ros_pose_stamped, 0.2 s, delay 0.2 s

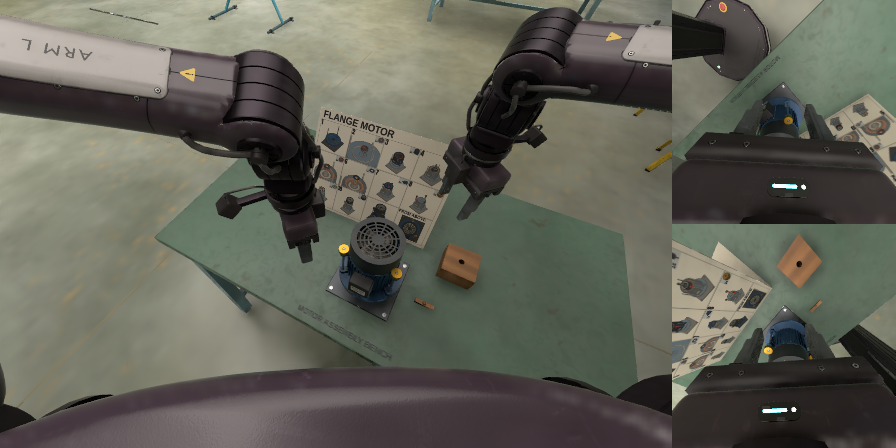R 467 -258 1063, 0 0 -100, -96 -26 0, 60. L 382 51 1064, 0 -1 -100, 96 26 0, 60. Base. Camera 128 -4 1484, 57 -2 -82, -3 -100 0
right_pose: {position: {x: 0.4666, y: -0.2579, z: 1.0625}, orientation: {x: 0.795, y: -0.607, z: -0.001, w: 0.000}}
right_gripper: {position: 0.0600}
left_pose: {position: {x: 0.3822, y: 0.0510, z: 1.0638}, orientation: {x: 0.607, y: 0.795, z: -0.003, w: 0.002}}
left_gripper: {position: 0.0603}
base: {forward: 0.0000, left: 0.0000, turn_left: 0.000}

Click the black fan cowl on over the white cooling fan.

finished: true
